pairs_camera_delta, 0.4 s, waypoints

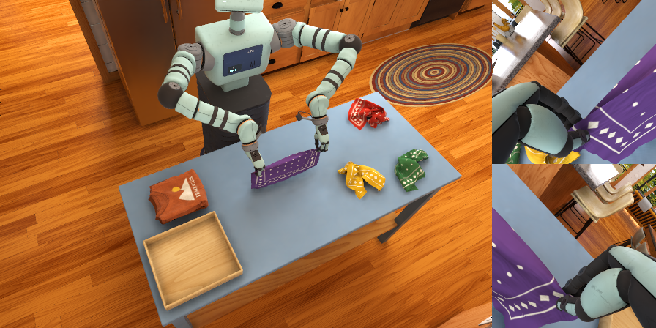R 47 32 1310, -3 56 83, 44 75 -50, 0, tips 13 30 105, 17 42 105, 5 41 105. L 306 -67 1386, -4 57 82, -43 -75 50, 0, tips 14 -34 103, 17 -46 104, 4 -47 104. Base. Camera 2098, 3 -57 -82

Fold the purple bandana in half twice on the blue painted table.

R: position x=+0 y=+0 z=-1 thumb thumb_x=+2 thumb_y=+21 thumb_z=-8 index index_x=-1 index_y=-15 index_z=-7 middle middle_x=+0 middle_y=-7 middle_z=-4 | L: position x=+1 y=-1 z=-1 rotation rx=+0.0 ry=+0.2 rz=+0.3 thumb thumb_x=+1 thumb_y=-15 thumb_z=-7 index index_x=+0 index_y=+10 index_z=-4 middle middle_x=+0 middle_y=+3 middle_z=-1 | base forward=+0 left=+0 turn_left=+0.0
